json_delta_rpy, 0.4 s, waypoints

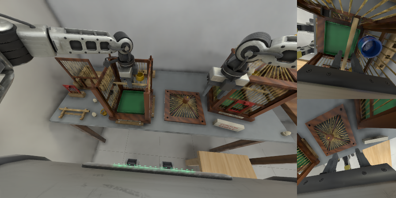R 400 -258 202, 0 0 -100, -20 -98 0, 54. L 478 124 163, 0 0 -100, 100 -2 0, 28. Base. Head 4 55. Camera 112 5 550, 57 4 -82, 7 -100 0

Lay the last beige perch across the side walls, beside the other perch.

{"right": {"position": {"x": -0.1, "y": -0.2, "z": -0.2}}, "left": {"position": {"x": -4.5, "y": 17.1, "z": 149.1}}, "base": {"forward": 0.1, "left": 0.0, "turn_left": 0.0}}
